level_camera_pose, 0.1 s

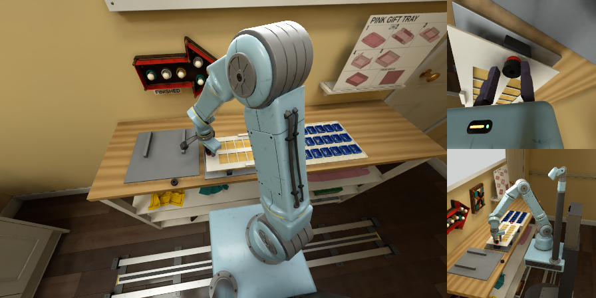R -76 538 402, 0 100 0, -72 0 69, 38. Base. Camera 614, 0 80 60, 100 0 0
R481635350500600500428500569038 B500500500

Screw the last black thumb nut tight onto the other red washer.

R480629350500600500425500567038
